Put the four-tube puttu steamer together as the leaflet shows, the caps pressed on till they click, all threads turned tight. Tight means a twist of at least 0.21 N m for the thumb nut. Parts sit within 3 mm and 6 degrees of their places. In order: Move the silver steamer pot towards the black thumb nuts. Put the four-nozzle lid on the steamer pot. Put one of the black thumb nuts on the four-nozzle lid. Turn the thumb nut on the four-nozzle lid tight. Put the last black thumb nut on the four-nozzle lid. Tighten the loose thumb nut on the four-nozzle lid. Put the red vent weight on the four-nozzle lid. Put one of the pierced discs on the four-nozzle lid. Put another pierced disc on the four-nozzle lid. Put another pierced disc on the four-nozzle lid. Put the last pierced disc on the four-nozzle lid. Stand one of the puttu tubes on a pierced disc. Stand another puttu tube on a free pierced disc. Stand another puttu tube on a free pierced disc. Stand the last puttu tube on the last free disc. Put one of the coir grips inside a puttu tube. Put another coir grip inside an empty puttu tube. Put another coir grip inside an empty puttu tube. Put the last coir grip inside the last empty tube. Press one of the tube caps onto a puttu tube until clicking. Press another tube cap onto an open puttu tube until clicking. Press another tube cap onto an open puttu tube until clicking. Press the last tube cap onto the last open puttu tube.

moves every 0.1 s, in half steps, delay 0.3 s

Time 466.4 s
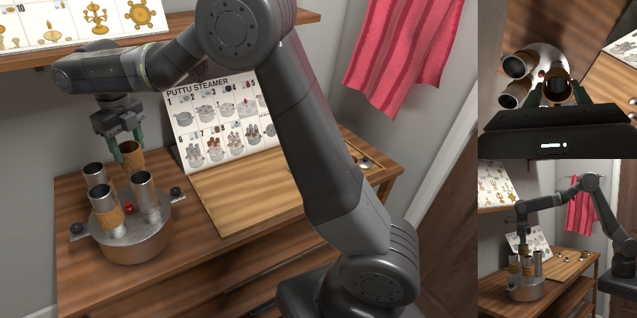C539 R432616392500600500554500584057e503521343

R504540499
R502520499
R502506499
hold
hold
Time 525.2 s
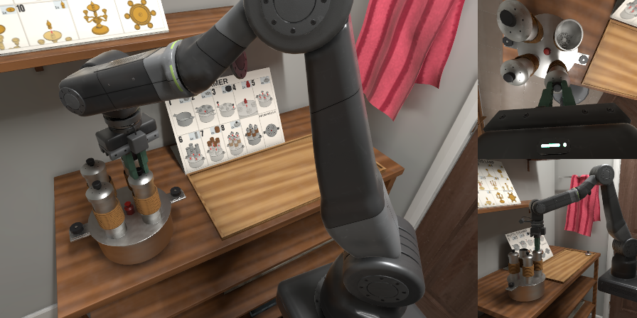C539 R444609372499600500568500574017e517511332

R502514500
R502510500
R502504500
R502502500
R504500501
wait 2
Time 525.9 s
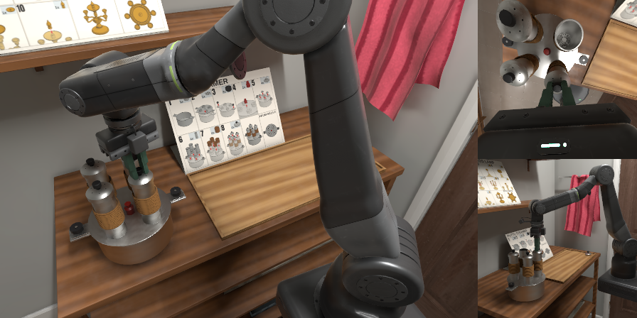C539 R444610372500600500568500574016e517511332

hold
R502500499500500500511
hold
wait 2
R502500500
hold
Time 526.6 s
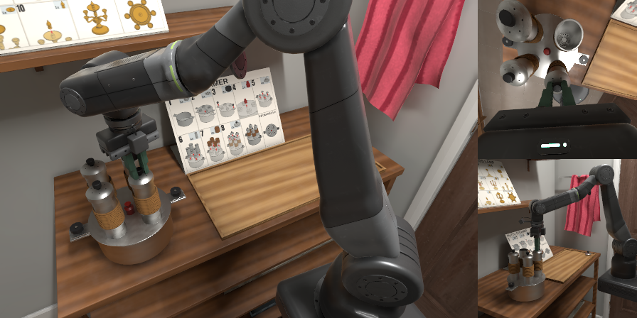C539 R444610372499600500568500574027e517511331

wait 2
R502486500
R506470501
R521460507
R538458515500500500505
R563470527
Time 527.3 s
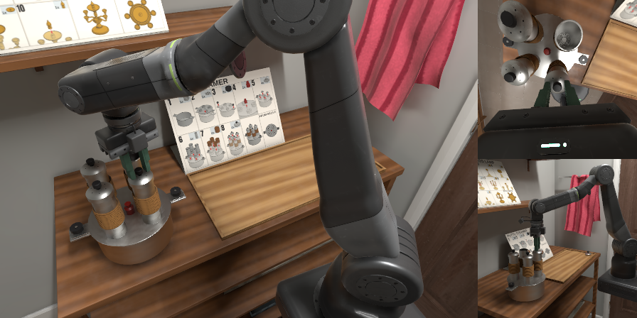C539 R444606372500600500568500574027e519510331

R583486538
R595500543
R598510544
R598518544
R596522544
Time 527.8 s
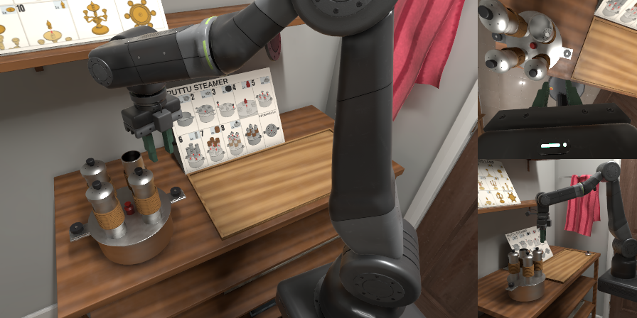C539 R462601380499600500568501574032e532506331

R596524544
R596524544
R596524544
R596526544
R596526544
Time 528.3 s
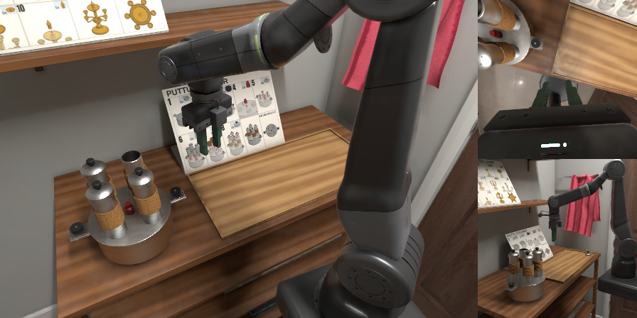C539 R491608394499600500568501574032e542503332

R595524543
R594524545
R596526546
R596526546
R596526544
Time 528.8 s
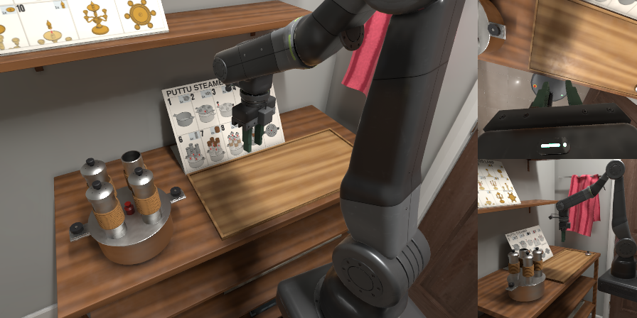C539 R517615406499600500568501574032e547503336

R595526543
R594526545
R596526546
R596526544
R594524545
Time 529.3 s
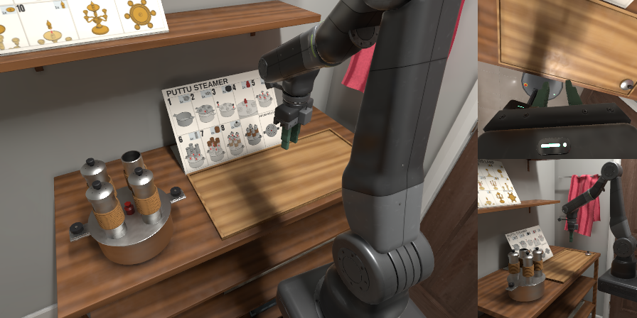C539 R544622418499600499568501574032e551505345

R594524545
R596526546
R596526544
R594526545
R594526545
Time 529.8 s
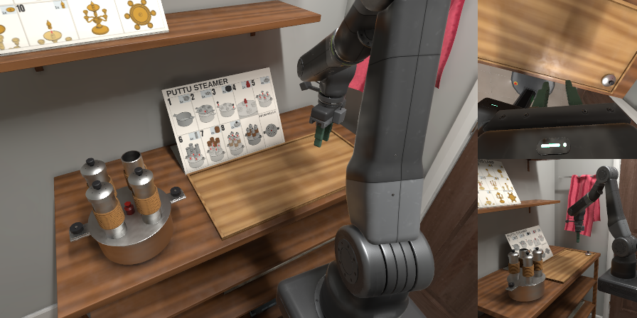C539 R567629429499600499568501574032e557509360

R594530545
R593532543
R589536542
R585542539
R575546532
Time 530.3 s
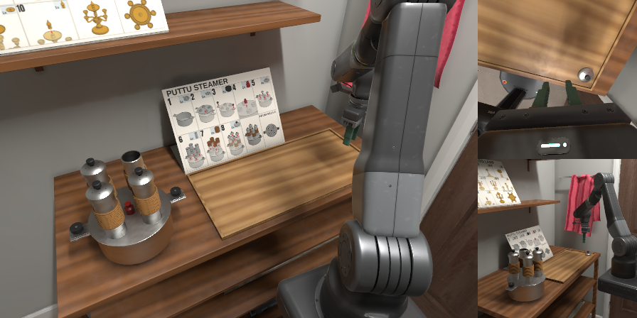C539 R593637441499600499568501574032e569518376

R559548527
R539552518
R520552509
R510542502
R502530500
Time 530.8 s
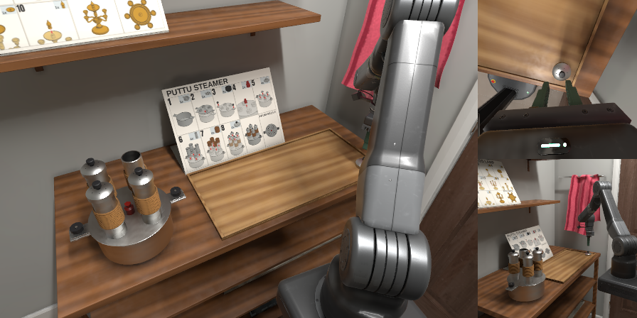C539 R612650450499600499568501574032e579530389

R499516498500502498500
hold
hold
hold
hold
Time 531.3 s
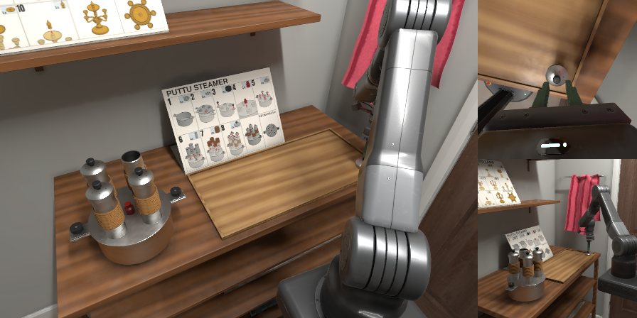C539 R613658450500600500568500573032e581534393

hold
R497498497
R495498495
hold
R499498498
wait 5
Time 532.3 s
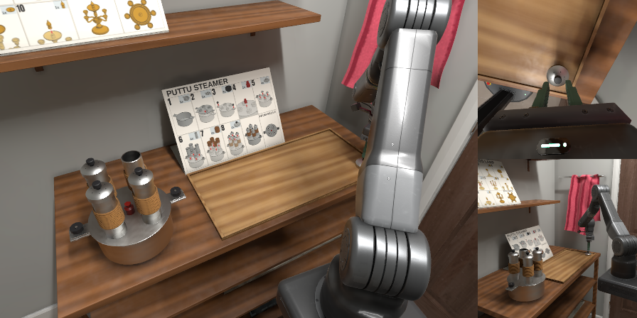C539 R613658450500600500568500573032e581534393

R498506500
R498514500
R498524500
R498528500
R498522500
R500514500
R500506498
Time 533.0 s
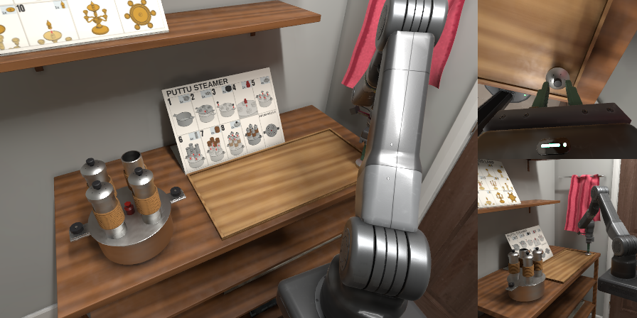C539 R613664450500600500568500573032e581536395

hold
R499498498
R499498498500500500474
hold
hold
hold
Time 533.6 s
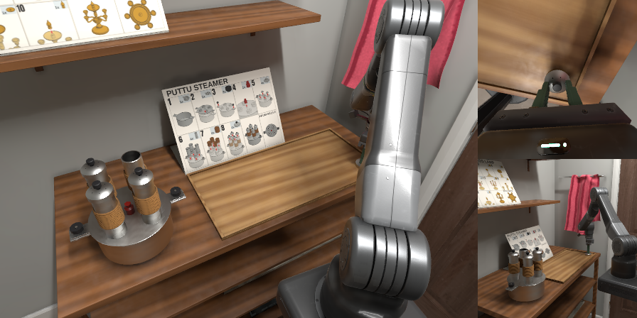C539 R613665451500600499568500573032e581538397

hold
hold
R499484498
R495468497
R481452491
R464440485
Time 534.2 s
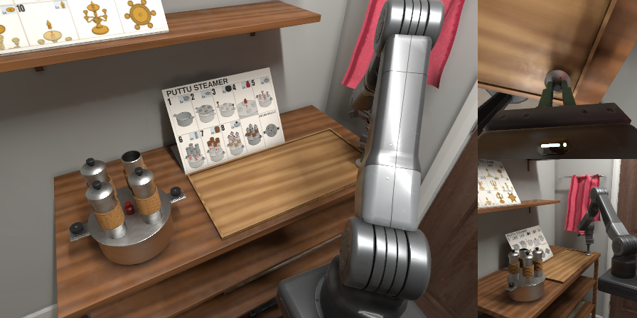C539 R613665451500600499568500573016e581537396

R442436478
R422440473
R413448469
R409456468
R405462467
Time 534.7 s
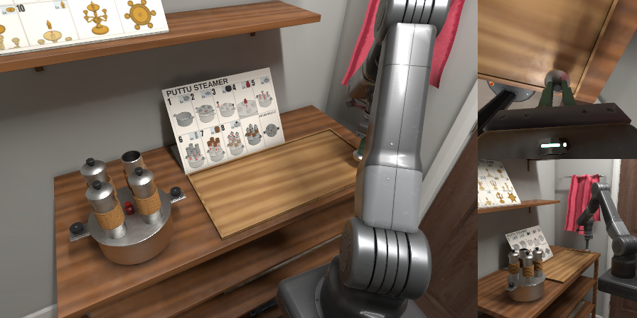C539 R603651447500600500568500573016e573526386

R403466467
R404468465
R404468465
R403468467
R403470467
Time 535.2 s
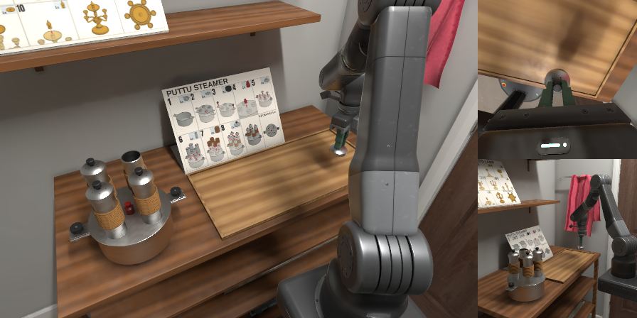C539 R577640439501600500568500573016e559516373

R404472465
R404470465
R403470467
R403470467
R405470467
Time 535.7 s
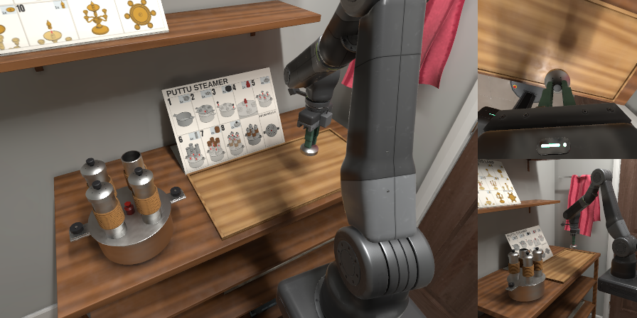C539 R550632430501600500568500573016e549510360

R405470467
R403470467
R403470467
R403470467
R403470467
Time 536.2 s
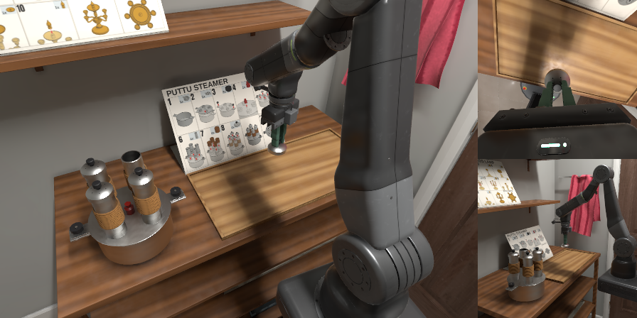C539 R521623420501600500568500573016e542507350

R403470468
R405472469
R405472467
R405470467
R405470467
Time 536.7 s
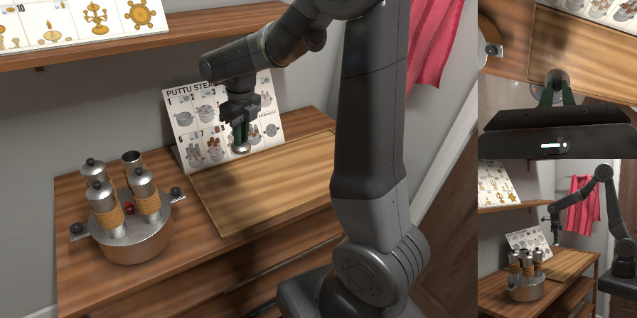C539 R494615411501600500568500573016e535507344

R405472467500498500500
R405472467
R405470467
R405472467
R405474467
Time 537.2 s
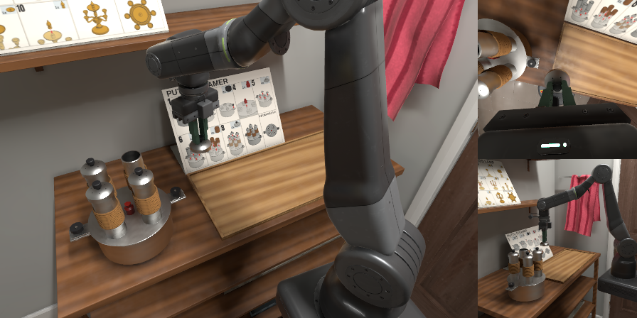C539 R469608403501600500568499574016e525510342

R411476468
R417480470
R432486475
R449494482
R470502489
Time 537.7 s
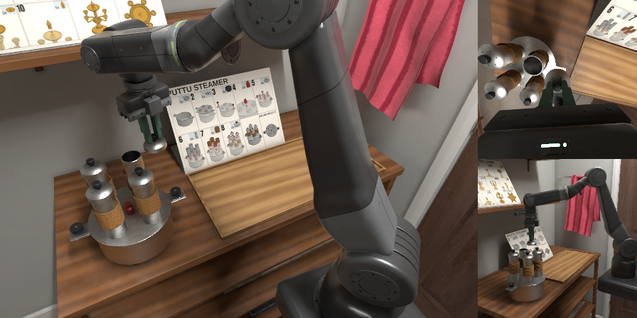C539 R443601394501600500568499574016e512515341

R485510492
R495518497
R500520498
R502514499
hold
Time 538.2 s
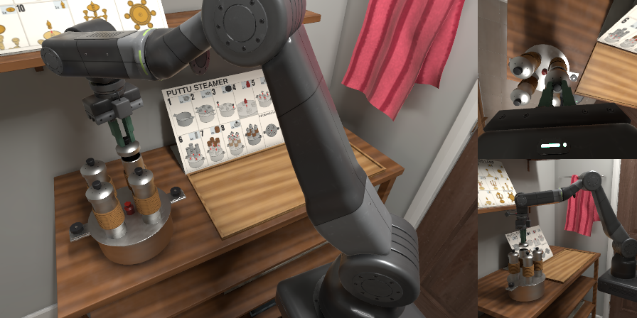C539 R432602390501600500568500574016e506519341

hold
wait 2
R504498499
R506498499
hold
hold
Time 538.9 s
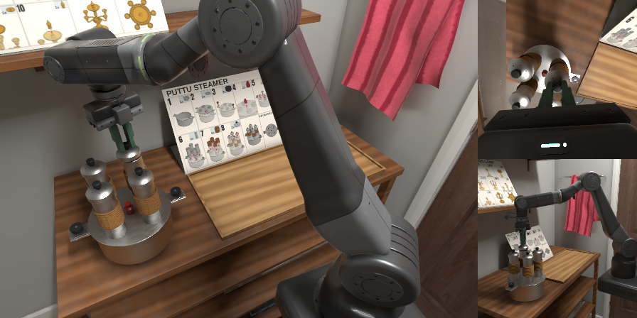C539 R432605390501600500568500574016e506519341

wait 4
R503498503
R505500505
hold
R504502501
R502508500
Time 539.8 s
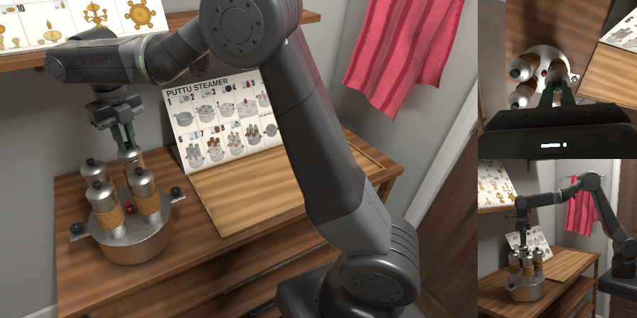C539 R433605391501600500568500574016e506519342

R502514500
R502516499
R504514499
R504512499
R502512499
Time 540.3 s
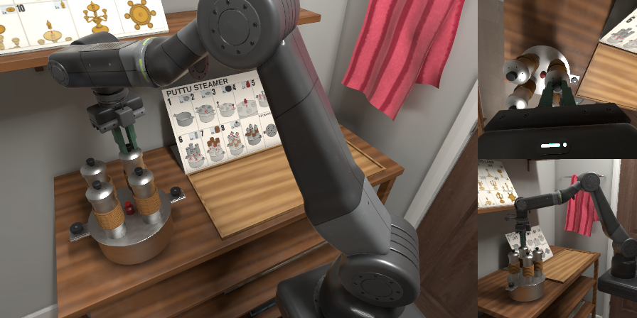C539 R433608392501600500568500574016e505520342

R502516499
R502520500
R502522500
R504522501
hold
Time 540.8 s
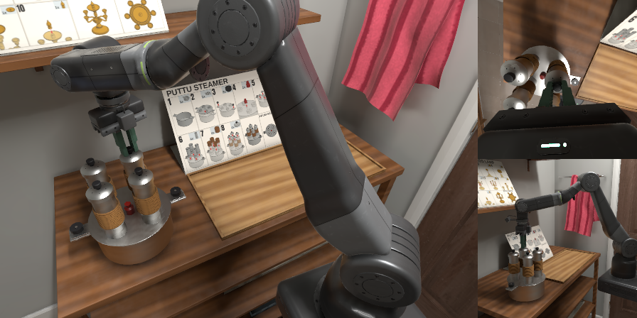C539 R433609391500600500568500574016e505520342

hold
R502516500
R502512500
R504508501
R504504501
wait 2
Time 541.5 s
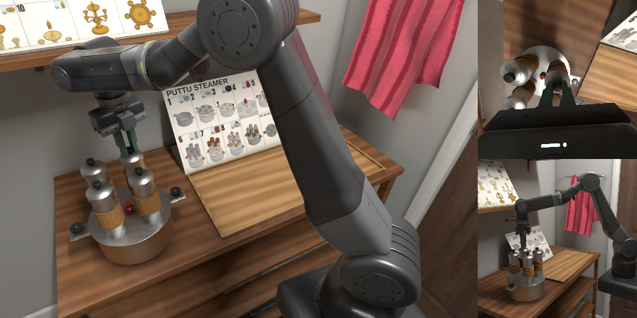C539 R433609391500600500568500574016e505520342

R502498500500500500500
hold
hold
hold
R504498499500500500511
hold
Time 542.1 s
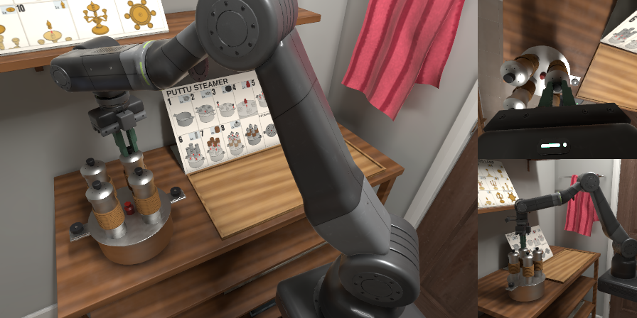C539 R432609392501600500568500574016e505520342

hold
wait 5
R502488499
R502474499502502500540
R507452496502502500540
R514436491500500500540
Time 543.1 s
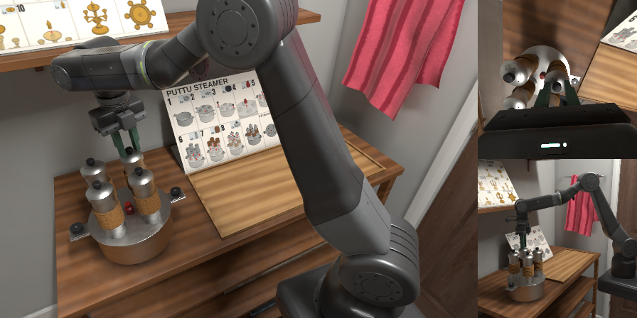C539 R433609392501600500568500574027e505520342

R533438481500500500540
R553450469500500500540
R567468461500500500532
R574484458
R572494458
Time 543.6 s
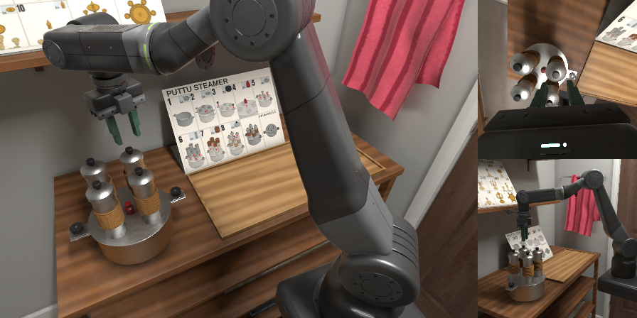C539 R439594388500600500568499573068e514513338

R567498461
R552498471
R535498482
R516500492
hold
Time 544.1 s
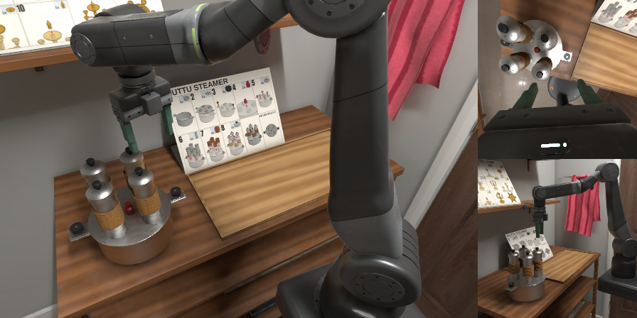C539 R456592378500600501568499573080e531506330

hold
hold
hold
hold
hold
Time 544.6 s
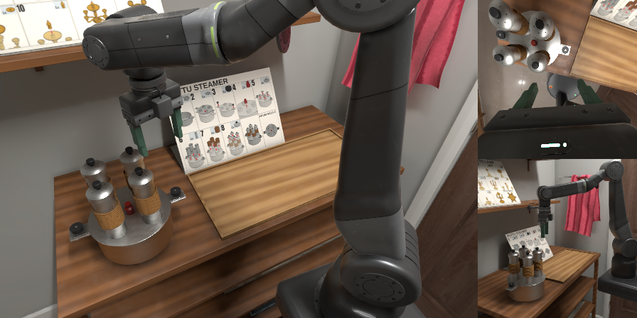C539 R458592376501600500568499573080e533505329

hold
hold
hold
hold
hold
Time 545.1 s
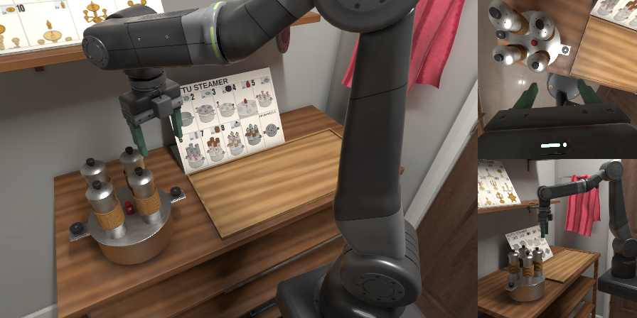C539 R458592376501600500568499573080e533505329

hold
